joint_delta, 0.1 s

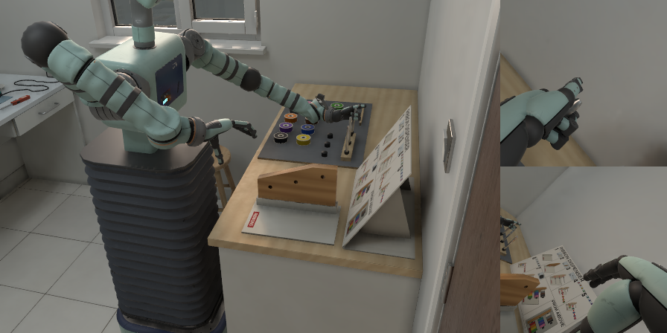R joints 9 137 -30 127 -113 -39 -121, 397 -302 340, 35 36 -87, 61 61 50, 81, tips 13 -10 103, 18 89 104, 3 90 105. L joints 35 46 -40 43 13 44 122, 634 392 119, 57 -81 11, -82 -56 7, 0, tips 47 -84 66, 19 -41 51, 4 -40 50. Torso joints 291. Base. Camera 740 -1250 875, -27 82 -51, 96 28 -5

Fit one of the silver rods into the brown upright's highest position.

Rt500500500i500500500m500500500 L503503503508506492508500t498499499i500500499m500500499
